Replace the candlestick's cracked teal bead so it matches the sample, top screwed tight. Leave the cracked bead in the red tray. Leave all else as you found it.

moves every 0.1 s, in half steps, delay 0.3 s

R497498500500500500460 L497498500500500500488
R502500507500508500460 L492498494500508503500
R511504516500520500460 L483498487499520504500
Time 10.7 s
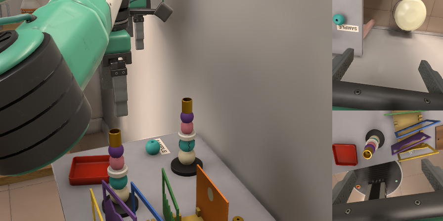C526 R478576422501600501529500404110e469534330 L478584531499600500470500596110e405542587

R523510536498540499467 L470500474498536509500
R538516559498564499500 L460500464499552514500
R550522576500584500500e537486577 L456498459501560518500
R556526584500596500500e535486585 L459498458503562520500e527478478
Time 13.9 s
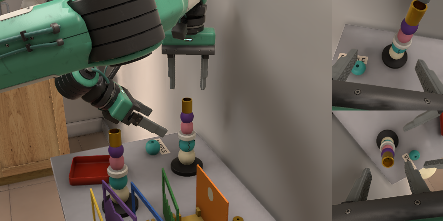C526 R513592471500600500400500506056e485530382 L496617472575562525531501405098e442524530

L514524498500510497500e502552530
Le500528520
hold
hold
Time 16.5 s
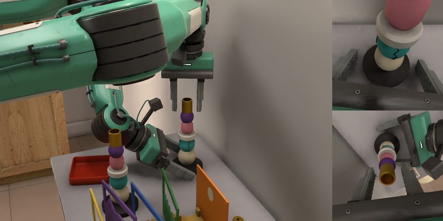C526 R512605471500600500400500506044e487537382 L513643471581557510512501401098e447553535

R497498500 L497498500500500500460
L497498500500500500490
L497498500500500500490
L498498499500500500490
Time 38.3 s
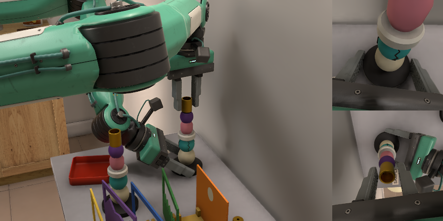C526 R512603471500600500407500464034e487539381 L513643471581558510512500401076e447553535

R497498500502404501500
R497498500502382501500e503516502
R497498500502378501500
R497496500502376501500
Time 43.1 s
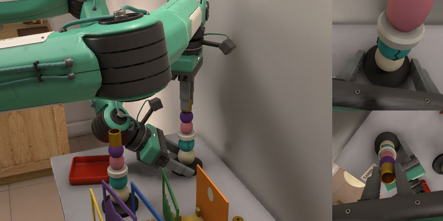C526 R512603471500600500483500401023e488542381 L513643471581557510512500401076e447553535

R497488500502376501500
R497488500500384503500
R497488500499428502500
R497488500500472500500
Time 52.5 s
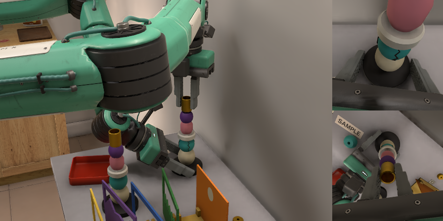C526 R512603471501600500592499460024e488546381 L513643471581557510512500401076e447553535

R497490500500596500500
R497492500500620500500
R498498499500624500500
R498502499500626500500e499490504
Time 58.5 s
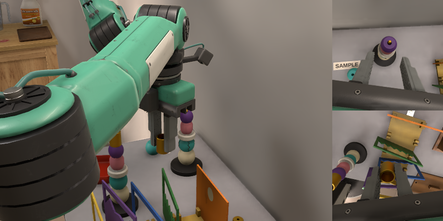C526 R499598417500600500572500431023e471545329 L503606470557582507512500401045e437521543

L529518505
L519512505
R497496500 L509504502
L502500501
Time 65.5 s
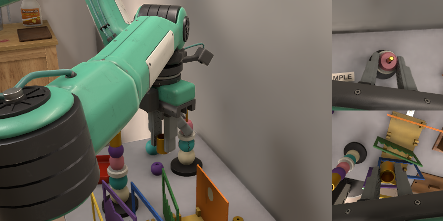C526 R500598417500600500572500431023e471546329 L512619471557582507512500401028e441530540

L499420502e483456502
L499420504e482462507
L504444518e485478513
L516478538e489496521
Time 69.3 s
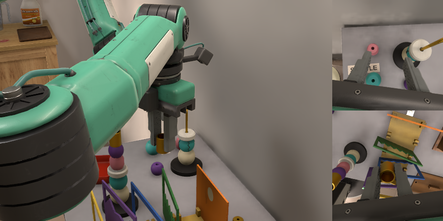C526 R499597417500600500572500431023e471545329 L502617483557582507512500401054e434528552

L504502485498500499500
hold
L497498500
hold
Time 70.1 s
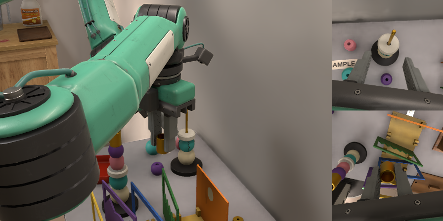C526 R499598417500600500572500431023e471545329 L503617470557582507512500401054e440528542

L535524507
L532520504
L520512503
L510504503
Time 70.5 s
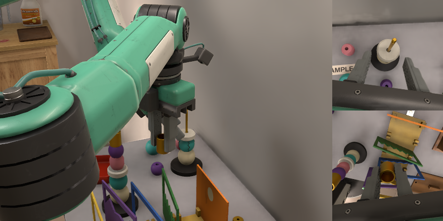C526 R499598417500600500572500431023e471545329 L507619470557582507512500401054e441531541

hold
hold
L497498500500500500479
hold
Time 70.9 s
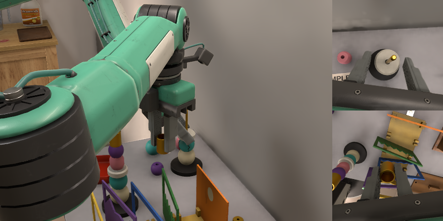C526 R499598417500600500572500431023e471545329 L512623471557582507512500401054e442534540

hold
hold
L497494500
L497482500
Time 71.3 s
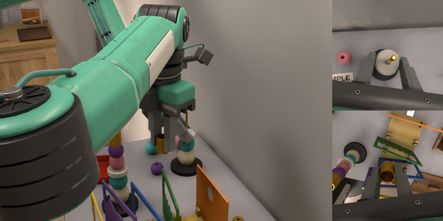C526 R500598417500600500572500431023e471545329 L512623471557582507512500401040e442534540

L497466500500500500504
L496438502e488462503
L496416502e482450504
L497408500e480450507
L492418501e481458505
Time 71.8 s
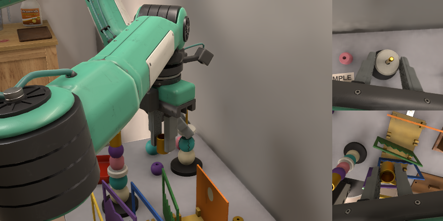C526 R500598417500600500572500431023e471545329 L512618471557582507512500401040e442532540

L473448499
L450486499
L428526498
L418554498
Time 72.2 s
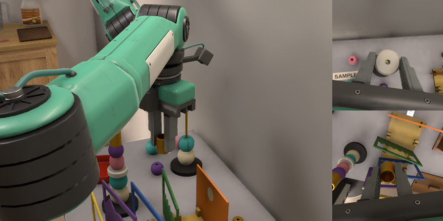C526 R499598417500600500572500431023e471545329 L511601471557582507512500401040e437522541

L421576497
L432590496
L441598498e525552491
L447600500
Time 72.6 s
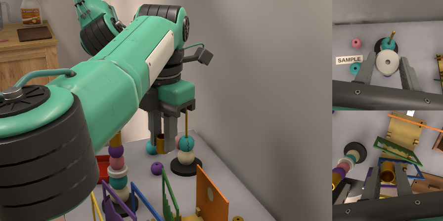C526 R499598417500600500572500431023e471545329 L497608470557582507512500401040e436521544

L456592499
L464586498
L480564500
L492542501
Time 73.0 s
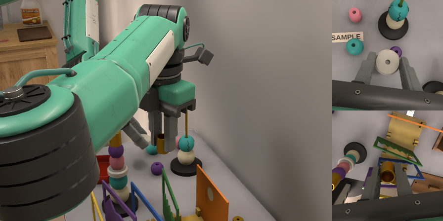C526 R500598417500600500572500431023e471545329 L485628470557582507513500401040e440531543

L496518502
hold
hold
hold
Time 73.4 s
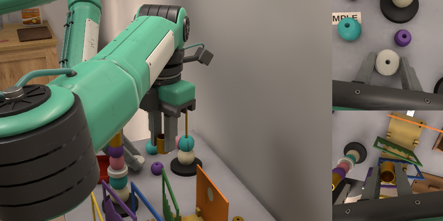C526 R500598417500600500572500431023e471545329 L482641469557582507513500401040e443542541

L500504500
L500510500
L497514500
L497512500498500499514
L497508500
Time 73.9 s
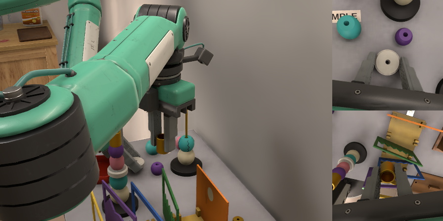C526 R499598417500600500572500431023e471545329 L482642470557582507512500401040e444543541

L499504502500500500500
hold
L500502500
L497492500
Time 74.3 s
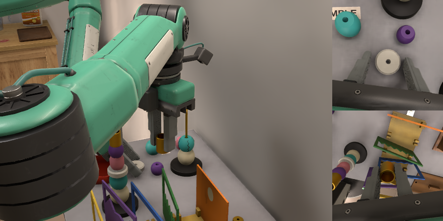C526 R499597418500600500572499431023e471545329 L481643470557582507512500401055e444545541

L497476500
L503450500
L512432501500500500497
L539436502
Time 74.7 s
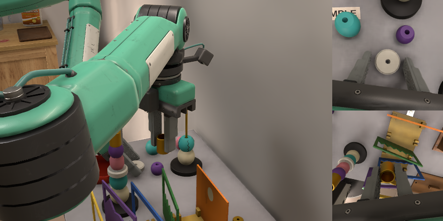C526 R500598417500600500572500431023e471545329 L481643470557582507512500401054e444544541

L569450503
L583460504e497476490
L579466503
L557474501
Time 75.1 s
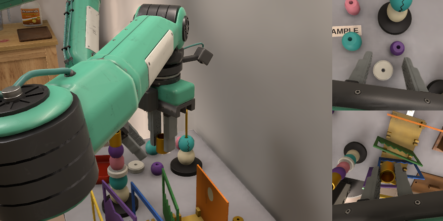C526 R499597417500600500572499431023e471545329 L487631470557582507512500401051e442536542

L534484501
L514492501
hold
hold
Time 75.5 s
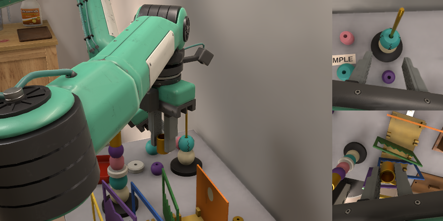C526 R500598417500600500572500431023e471545329 L502625470556582507512500401051e441532540

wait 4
L496500502
hold
hold
hold
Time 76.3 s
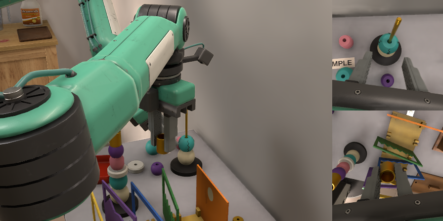C526 R499598417500600500572500431023e471545329 L503624470557582507512500401051e442532540

L509504502
L519512505
L528520506
L534522506
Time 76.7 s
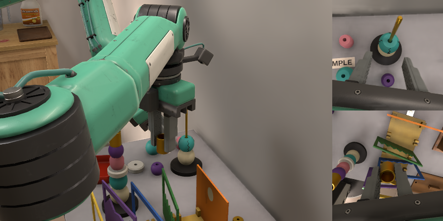C526 R499598417500600500572500431023e471545329 L503625470557582507512500401051e442532540

L529518505
L522510504
L510502503
L502500501
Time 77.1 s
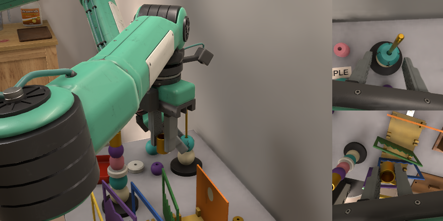C526 R500598417500600500572500431023e471545329 L510629471556582507512500401051e443536539

hold
L497498500500500500479
hold
hold
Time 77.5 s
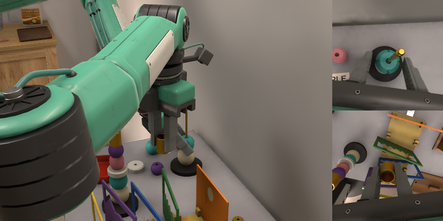C526 R499598417500600500572500431023e471545329 L512630471557582507512500401051e444538538

hold
L499490502
L499476502
L497452500
L497426500e486454505
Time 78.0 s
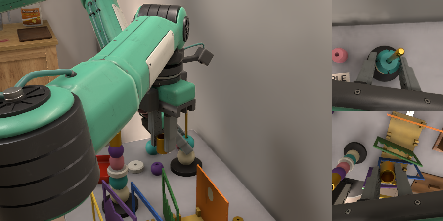C526 R500598417500600500572500431023e471545329 L512630471556582507512500401037e444538538

L496408502e481444505
L497400500e477444510
L496406502e478452508
L494414501e481456505
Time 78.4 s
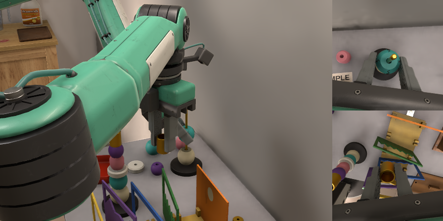C526 R500598417500600500572500431023e471545329 L512622471557582507512500401037e442532539

L478442499
L458482495
L434518494
L413538491
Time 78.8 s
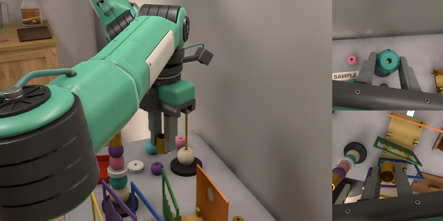C526 R500598417500600500572500431023e471545329 L512602471557582507512500401037e437521541

L401548491e502506501
L396552491e505510496
L397552489500500500500e510516493
L397552489e514522488
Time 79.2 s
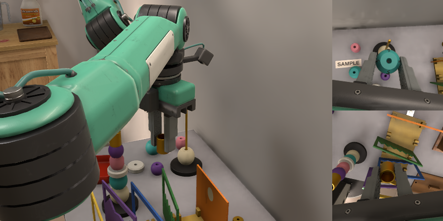C526 R500598417500600500572500431023e471545329 L499604469557582507512500401037e435519543

L397550489
L397550489
L406552491
L418558492
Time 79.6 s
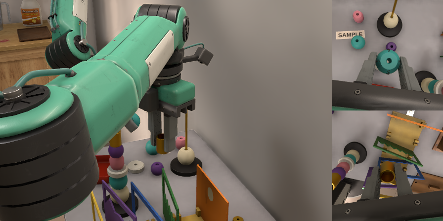C526 R499598417500600500572500431023e471545329 L478615467557582507512500401037e437521542

L442554493
L470544497
L488528499
L496512502
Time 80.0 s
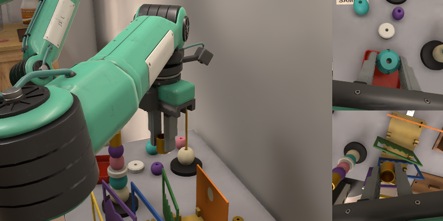C526 R499597417500600500572500431023e471546329 L459626465557582507512500401037e442529536

hold
hold
hold
hold
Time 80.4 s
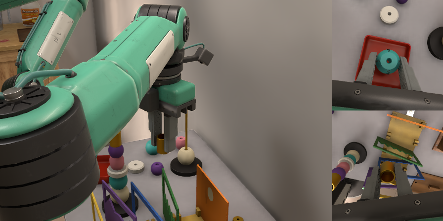C526 R500598417500600500572500431023e471546329 L455633465557582507512500401037e445535534

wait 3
L499510502
L500524500
L498532499
L499528502
L496516502
